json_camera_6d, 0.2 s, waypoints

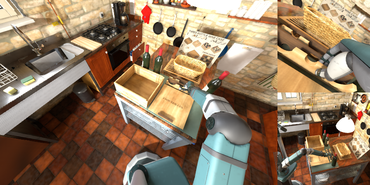R 413 -36 837, -5 29 96, 54 -80 27, 10, tips 15 34 124, 22 59 126, 4 59 126. Base. Head 75 55. Camera 1641, 0 -57 -82
{"arm": {"position": [0.413, -0.036, 0.837], "rotation": [-0.843, -0.525, 0.117, 0.535, -0.800, 0.270], "gripper": 0.010, "thumb": [0.015, 0.034, 0.124], "index": [0.022, 0.059, 0.126], "middle": [0.004, 0.059, 0.126]}, "base": [0.000, 0.000, 0.000], "head": [1.307, 0.961]}

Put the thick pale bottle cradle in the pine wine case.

{"arm": {"position": [0.413, -0.037, 0.836], "rotation": [-0.843, -0.526, 0.112, 0.535, -0.803, 0.262], "gripper": 0.000, "thumb": [0.015, 0.038, 0.124], "index": [0.021, 0.056, 0.125], "middle": [0.004, 0.058, 0.125]}, "base": [0.000, 0.000, -0.001], "head": [1.304, 0.960]}
